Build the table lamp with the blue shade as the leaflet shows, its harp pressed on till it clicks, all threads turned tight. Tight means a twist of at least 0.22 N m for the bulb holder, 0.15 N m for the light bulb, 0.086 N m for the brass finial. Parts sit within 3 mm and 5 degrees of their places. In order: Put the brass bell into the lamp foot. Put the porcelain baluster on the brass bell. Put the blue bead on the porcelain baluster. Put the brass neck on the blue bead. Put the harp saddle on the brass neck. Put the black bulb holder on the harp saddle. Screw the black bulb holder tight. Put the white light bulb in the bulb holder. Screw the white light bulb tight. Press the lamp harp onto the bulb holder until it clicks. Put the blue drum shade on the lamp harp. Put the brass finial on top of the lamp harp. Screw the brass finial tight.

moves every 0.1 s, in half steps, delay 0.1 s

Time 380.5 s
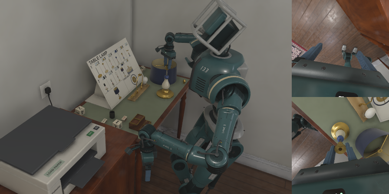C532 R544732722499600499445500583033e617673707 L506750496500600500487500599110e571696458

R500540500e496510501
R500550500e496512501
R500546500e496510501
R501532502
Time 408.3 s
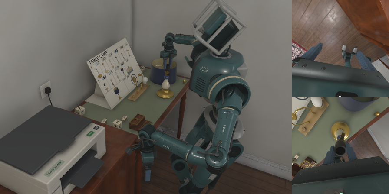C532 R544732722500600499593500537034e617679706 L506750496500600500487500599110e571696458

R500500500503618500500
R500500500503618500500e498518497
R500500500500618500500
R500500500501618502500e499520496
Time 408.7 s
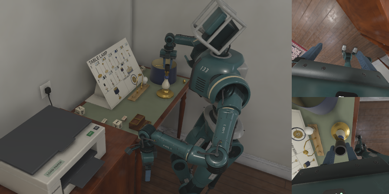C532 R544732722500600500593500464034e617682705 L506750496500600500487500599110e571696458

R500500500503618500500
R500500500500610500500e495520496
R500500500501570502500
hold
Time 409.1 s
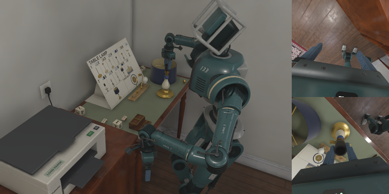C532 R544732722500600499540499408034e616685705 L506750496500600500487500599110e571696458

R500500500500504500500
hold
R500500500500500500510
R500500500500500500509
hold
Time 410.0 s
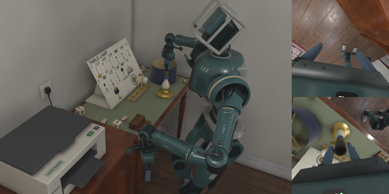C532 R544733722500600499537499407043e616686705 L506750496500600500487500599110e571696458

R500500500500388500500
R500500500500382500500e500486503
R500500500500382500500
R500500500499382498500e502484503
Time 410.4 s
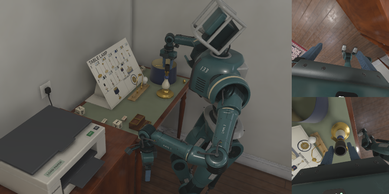C532 R544732722500600500589500455043e617682705 L506750496500600500487500599110e571696458

R500500500499382498500
R500500500500382500500e501488502
R500500500500384500500
R500500500500384500500e497490502
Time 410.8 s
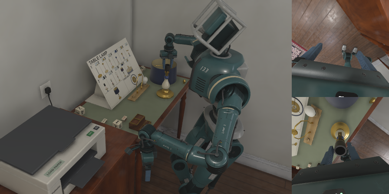C532 R544733722500600500593500538043e617679706 L506750496500600500487500599110e571696458

R500500500499382498500
R500500500499382498500e501492502
R500500500500382500500
R500500500500384500500e503490500
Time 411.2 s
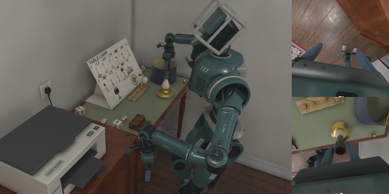C532 R544733722500600500533500594043e617676706 L506750496500600500487500599110e571696458

R500500500500384500500e498492501
R500500500500382500500
R500500500500382500500e498492501
R500500500500382497500
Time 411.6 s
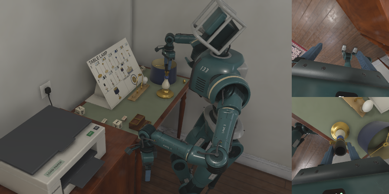C532 R544733722499600500451500587043e617674707 L506750496500600500487500599110e571696458

R500500500499382498500e497492502
R500500500500384500500
R500500500500384500500e504494499
R500500500500382500500
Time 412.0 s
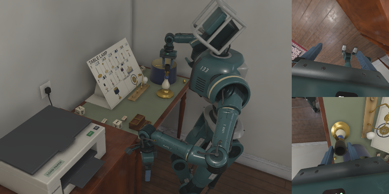C532 R544733722500600500402500521043e617672707 L506750496500600500487500599110e571696458

R500500500499382498500e498496501
R500500500499382498500
R500500500500382500500e500496500
R500500500500390500487
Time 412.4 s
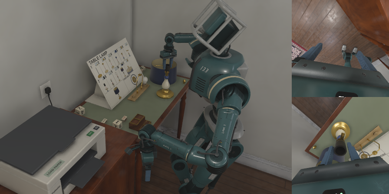C532 R544733722500600500427500432043e617670707 L506750496500600500487500599110e571696458

R500500500500430500500
hold
R500500500500496500500
R500500500500508500500
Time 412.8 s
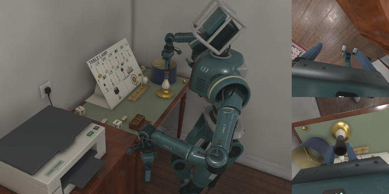C532 R544733722500600500461500408034e617669707 L506750496500600500487500599110e571696458

R500500500500548500495e502510499
R500500500500590500500
R500500500501612502500e502506499
R500500500501616502500e503510498
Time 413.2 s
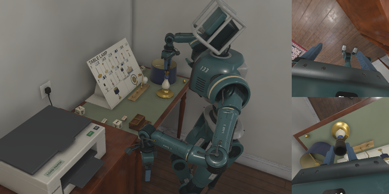C532 R544733722500600500433500426034e617670707 L506750496500600500487500599110e571696458

R500500500501618502500
R500500500501618502500e503510498
R500500500501618502500
R500500500501618502500e503510498
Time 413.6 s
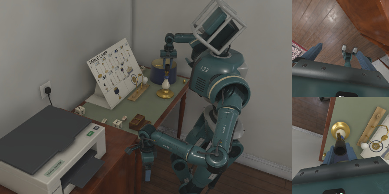C532 R544733722500600500401500511034e617672707 L506750496500600500487500599110e571696458

R500500500501618502500
R500500500501618502500e499512498
R500500500503618500500
R500500500503618500500e499514498
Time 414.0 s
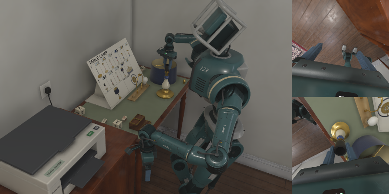C532 R544733722500600499443501582034e617674707 L506750496500600500487500599110e571696458

R500500500503618500500
R500500500501618502500e500514497
R500500500501616502500
R500500500503616500500e500514497
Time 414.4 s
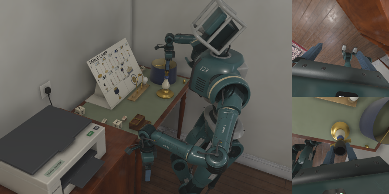C532 R544733722500600499514501599034e617676707 L506750496500600500487500599110e571696458

R500500500503618500500
R500500500503618500500e500516497
R500500500503618500500
R500500500503618500500e500514497
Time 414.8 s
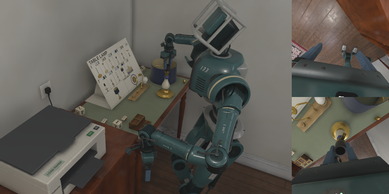C532 R544733722500600499589501547034e617679706 L506750496500600500487500599110e571696458

R500500500503618500500e498518497
R500500500503618500500
R500500500502618499500e496516498
R500500500502618499500
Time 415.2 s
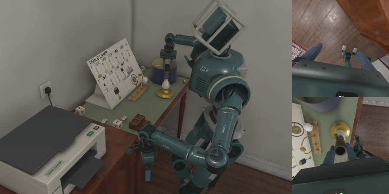C532 R544733722500600499597500474034e617682705 L506750496500600500487500599110e571696458

R500500500503618500500e499518496
R500500500503610500500
R500500500500570500500
hold
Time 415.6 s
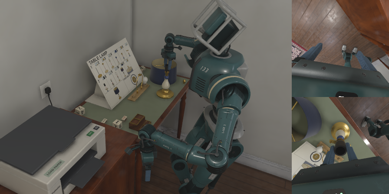C532 R544733722500600500546500411034e617685705 L506750496500600500487500599110e571696458

R500500500502504499500
hold
hold
R500498500500500500510
R500498500500500500509
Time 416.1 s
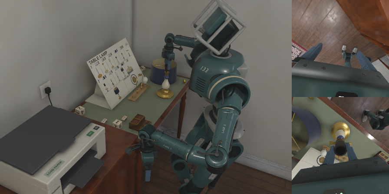C532 R544733722500600499535499406034e616685705 L506750496500600500487500599110e571696458

R500500500
hold
R500500500502492499500
R500500500500454500500e500500500
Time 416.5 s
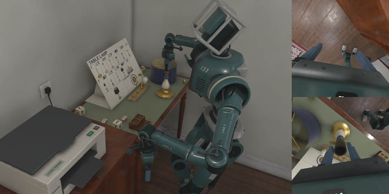C532 R544733722500600499536499407043e616685705 L506750496500600500487500599110e571696458

R500500500500410500500
R500500500500388500500e504484502
R500500500500382500500
R500500500499382498500e502486503
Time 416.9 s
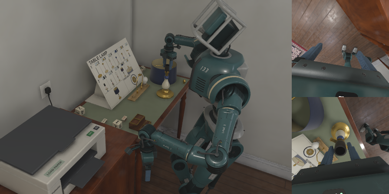C532 R544733722500600500578500437043e617683705 L506750496500600500487500599110e571696458

R500500500499382498500
R500500500500382500500e500486503
R500500500500382500500e501488502
R500500500499384498500
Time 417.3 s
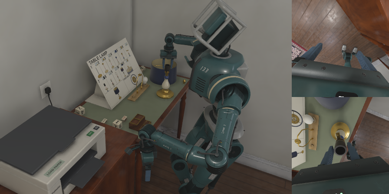C532 R544733722500600500598500517043e617680706 L506750496500600500487500599110e571696458

R500500500499384498500e500486503
R500500500499382498500
R500500500500382500500e503490500
R500500500500382500500
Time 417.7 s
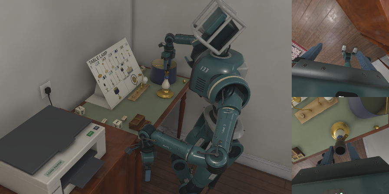C532 R544733722500600500552500585043e617677706 L506750496500600500487500599110e571696458

R500500500499382498500e501490502
R500500500499382498500
R498500501500384500500e498494501
R500500500500384500500
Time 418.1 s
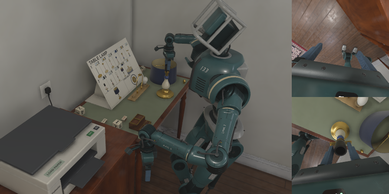C532 R544733722500600500470500595043e617674707 L506750496500600500487500599110e571696458

R500500500500382500500e500496500
R500500500500382500500
R500500500499382498500e503492500
R500500500499382498500
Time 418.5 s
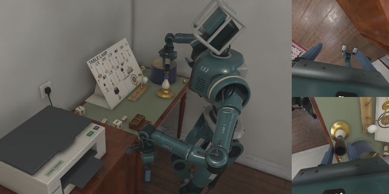C532 R544733722500600500409500541043e617672707 L506750496500600500487500599110e571696458

R500500500500382500500e498492501
R500500500500384500500
R500500500500384500500e500498500
R500500500500382500500
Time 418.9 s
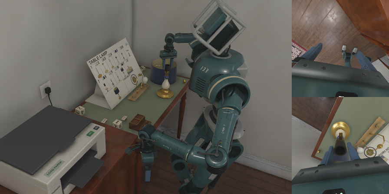C532 R544733722500600500409500459043e617670707 L506750496500600500487500599110e571696458

R500500500500390500487e500496500
R500500500500430500500
R500500500500472500500
hold
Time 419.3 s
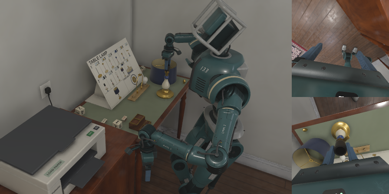C532 R544733722500600500460500408034e617669707 L506750496500600500487500599110e571696458

R500500500500508500500
R500500500500548500495
R500500500500590500500e500504500
R500500500500612500500e502512499
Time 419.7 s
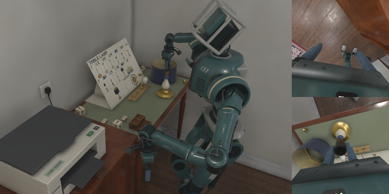C532 R544733722500600500449500414034e617669707 L506750496500600500487500599110e571696458

R500500500500618500500
R500500500500618500500e502508499
R500500500501618502500
R500500500501618502500e503510498
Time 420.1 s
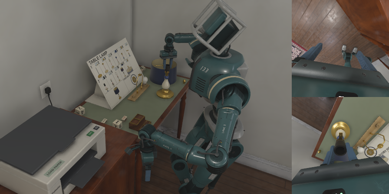C532 R544733722500600500402500479034e617671707 L506750496500600500487500599110e571696458

R500500500501618502500e499514498
R500500500501618502500
R500500500501618502500e503508498
R500500500501618502500e499510498
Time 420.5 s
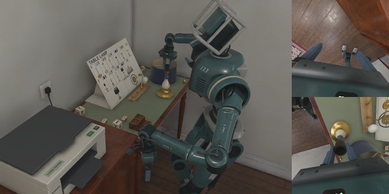C532 R544733722500600499420500560034e617673707 L506750496500600500487500599110e571696458

R500500500501618502500e500514497
R500500500503616500500
R500500500503616500500e499514498
R500500500503618500500
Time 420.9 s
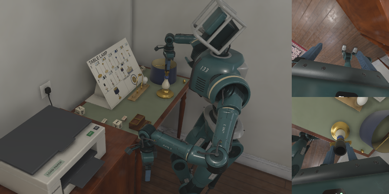C532 R544733722500600499492501600034e617675707 L506750496500600500487500599110e571696458

R500500500501618502500e500514497
R500500500503618500500
R500500500503618500500e502518496
R500500500503618500500
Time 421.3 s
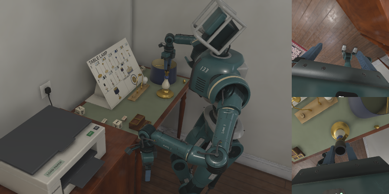C532 R544733722500600499577500564034e617678706 L506750496500600500487500599110e571696458

R500500500503618500500e502516496
R500500500503618500500
R500500500503618500500e498518497
R500500500500616500500
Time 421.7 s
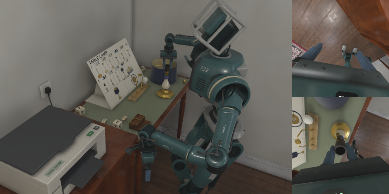C532 R544733722500600500600500495034e617681706 L506750496500600500487500599110e571696458

R500500500501618502500e499518496
R500500500501618502500
R500500500501610502500e496522495
R500500500501570502500
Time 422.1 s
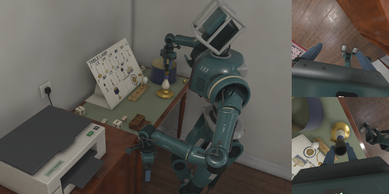C532 R544733722500600500562500422034e617684705 L506750496500600500487500599110e571696458

R500500500501528502500
hold
hold
R500500500500500500510
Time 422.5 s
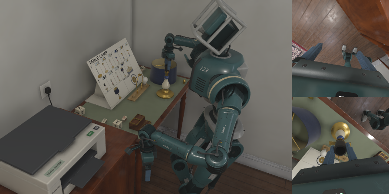C532 R544733722500600499535499406034e616686705 L506750496500600500487500599110e571696458

R500500500500500500509
hold
hold
R500500500501492502500
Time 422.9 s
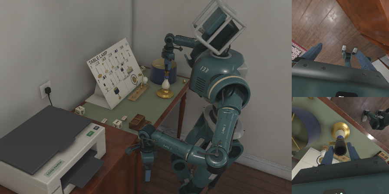C532 R544733722500600499535499406043e616686705 L506750496500600500487500599110e571696458

R500500500500452500500
R500500500500410500500e502484503
R498500501500388500500
R500498500500382500500e504486502
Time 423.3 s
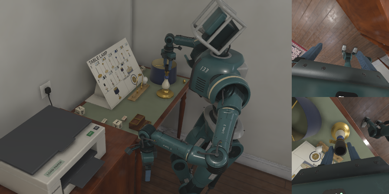C532 R544733722500600500563500423043e617684705 L506750496500600500487500599110e571696458

R500498500499382498500
R500500500499382498500e498486504
R500502500500382500500
R500500500500384500500e501488502
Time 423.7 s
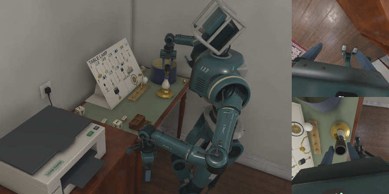C532 R544733722500600500600500496043e617680706 L506750496500600500487500599110e571696458

R500500500500384500500
R500500500499382498500e500488503
R500500500499382498500
R500500500500382500500e497490502
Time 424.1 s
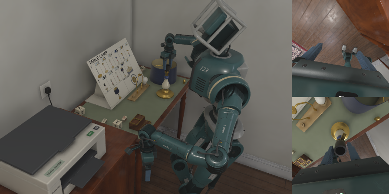C532 R544733722500600500569500572043e617677706 L506750496500600500487500599110e571696458

R500500500500382500500
R500500500500384500500e503490500
R500500500500384500500e498492501
R500500500500382500500
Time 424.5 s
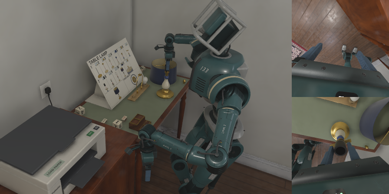C532 R544733722500600500491500600043e617675707 L506750496500600500487500599110e571696458

R500500500499382498500e501490502
R500500500499382498500
R500500500500382500500e500496500
R500500500500382500500
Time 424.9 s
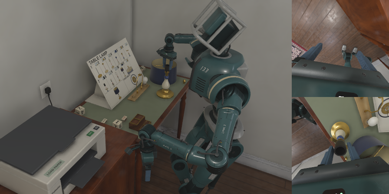C532 R544733722500600499413500550043e617672707 L506750496500600500487500599110e571696458

R500500500500384500500e498492501
R500500500500384500500
R500500500500382500500e500496500
R500500500500382500500
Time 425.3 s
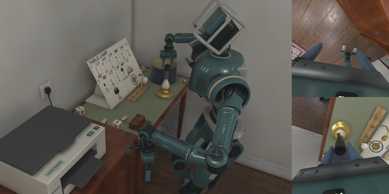C532 R544733722500600500402500479043e617671707 L506750496500600500487500599110e571696458

R500500500500382500500e500496500
R500500500500390500488
R500500500500430500500
hold
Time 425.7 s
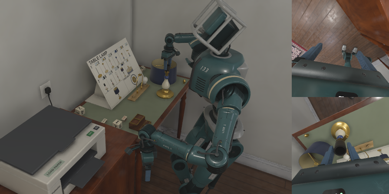C532 R544733722500600500450500413037e617669707 L506750496500600500487500599110e571696458

R500500500500496500494
R500500500500508500500
R500500500500546500500e502510499
R500500500500590500500
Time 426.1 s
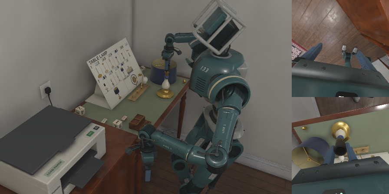C532 R544733722500600500459500409034e617669707 L506750496500600500487500599110e571696458

R500500500500614500500e500506500
R500500500500618500500e502510499
R499500498501618502500
R499500498501618502500e502506499
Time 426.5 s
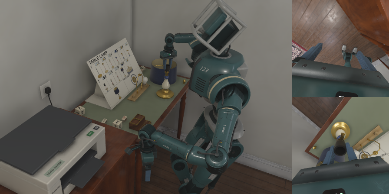C532 R544733722500600500409500459034e617671707 L506750496500600500487500599110e571696458

R499500498501616502500e497510500
R500500500500616500500
R500500500501618502500e503508498
R499500498501618502500e499514498
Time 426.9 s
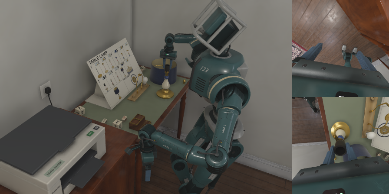C532 R544733722500600500414500551034e617672707 L506750496500600500487500599110e571696458

R499500498501618502500
R499500498501618502500e499512498
R499500498501618502500
R500500500501618502500e500514497
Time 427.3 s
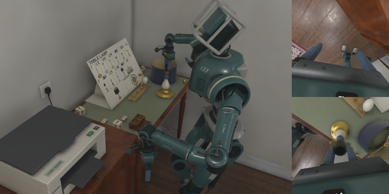C532 R544733722500600499482501598034e617675707 L506750496500600500487500599110e571696458

R500500500503618500500
R498500501503618500500e500518497
R498500501503618500500
R500500500503618500500e500514497
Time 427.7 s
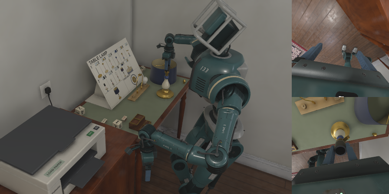C532 R544733722500600499562501579034e617678706 L506750496500600500487500599110e571696458

R500500500503618500500
R500500500503618500500e502516496
R500500500503618500500
R499500498500618500500e496518498
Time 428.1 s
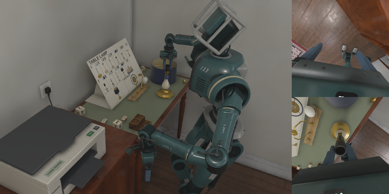C532 R544733722500600500599500517034e617680706 L506750496500600500487500599110e571696458

R499500498500620500500
R500500500500622500500e498520497
R498500501500622500500
R498500501501614502500e496520495
